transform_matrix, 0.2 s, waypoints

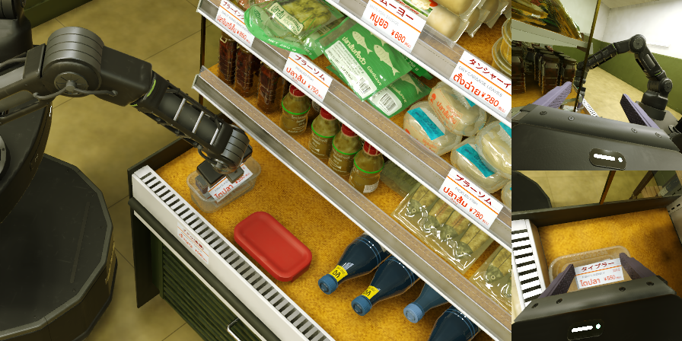R 563 -35 50, -3 49 -87, 73 61 32, 99. L 440 220 335, 11 -99 -11, -99 -11 5, 110. Camera 568 -1169 1392, 4 65 -76, 100 3 8
right matrix: -0.687 0.726 -0.029 0.563 0.623 0.609 0.491 -0.035 0.374 0.319 -0.871 0.050; gripper: 0.099
left matrix: 0.061 -0.992 0.108 0.440 -0.108 -0.114 -0.988 0.220 0.992 0.049 -0.114 0.335; gripper: 0.110

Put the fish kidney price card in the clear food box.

right matrix: -0.685 0.728 -0.032 0.563 0.626 0.611 0.485 -0.036 0.372 0.312 -0.874 0.050; gripper: 0.109
left matrix: 0.060 -0.992 0.108 0.439 -0.109 -0.114 -0.988 0.220 0.992 0.048 -0.115 0.335
